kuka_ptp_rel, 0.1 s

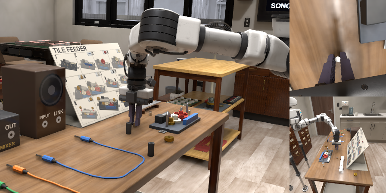R joints -37 100 106 105 84 73 29, 719 -109 20, 0 1 -100, -100 8 0, 12. Torso joints 615. Base. Camera 275 961 373, 35 -91 -22, -93 -37 5

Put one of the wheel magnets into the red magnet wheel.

PTP_REL {A1 -0.28, A2 0.81, A3 -0.91, A4 0.25, A5 -0.94, A6 0.66, A7 0.15}
GRIP(0.0)
